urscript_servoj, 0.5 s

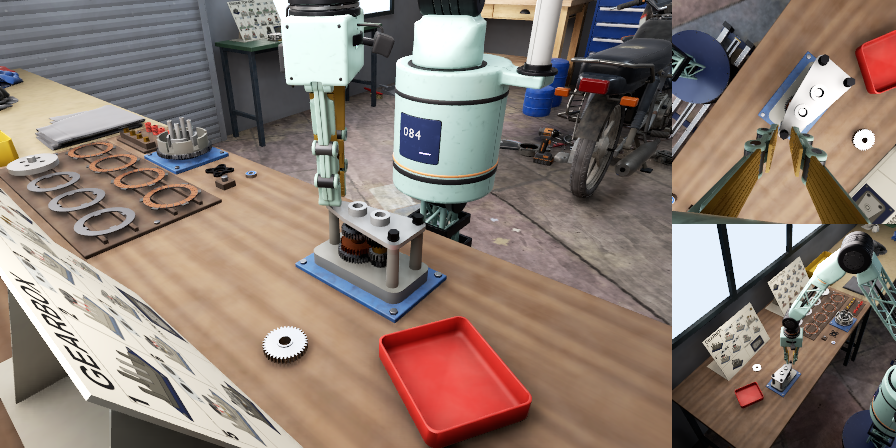R joints -17 35 121 0 25 -104, 643 191 949, 0 0 -100, 85 52 0, 23. Torso joints 159. Base. Camera 1080 636 1245, -61 -61 -50, -69 72 -3
servoj([-0.3020, 0.6038, 2.1091, 0.0024, 0.4284, -1.8181])
rq_move(222)
set_torso([0.159])
set_base([0.000, 0.000, 0.0000])

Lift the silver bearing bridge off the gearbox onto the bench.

servoj([-0.3170, 0.5796, 2.0949, 0.0008, 0.4675, -1.5825])
rq_move(197)
set_base([0.000, 0.000, 0.0002])
